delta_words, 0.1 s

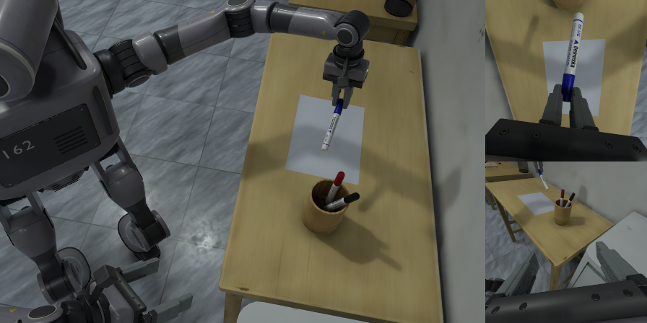R -91 749 234, 75 44 50, 65 -30 -70, 94. L 293 793 721, 12 99 -10, -89 15 42, 17. Camera 1014, 5 83 55, 100 -6 0

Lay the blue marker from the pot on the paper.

R right 0 tipaway 0 L right 1 down 41 away 31 tipnear 6 ccw 6 tipleft 4 close 17
